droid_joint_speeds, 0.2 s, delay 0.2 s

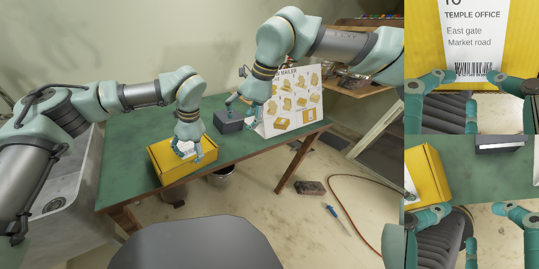R joints 122 42 -99 103 -105 105 -44, 498 -197 189, 19 9 -98, -31 -94 -15, 65, tips 0 -41 147, 35 20 147, -35 20 147. L joints 100 11 -87 96 -118 116 13, 455 -15 83, 0 0 -100, 83 -56 0, 50, tips 0 33 146, 28 -17 146, -28 -17 146. Torso joints 203. Base. Head -7 39. Camera 109 -11 449, 77 -9 -63, -12 -99 0

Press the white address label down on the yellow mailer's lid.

[0.00, 0.00, 0.00, 0.01, 0.00, 0.00, 0.01, 0.54, 0.000, 0.000, 0.000, 0.000, 0.000, 0.000, 0.000, 0.000, 0.000, 0.29, 0.33, 0.17, 0.32, 0.20, 0.27, -0.08, 0.55, 0.000, 0.000, 0.000, 0.005, -0.005, -0.003, -0.015, -0.008, 0.000, -0.001, 0.000, 0.000, 0.00, 0.00, 0.00]
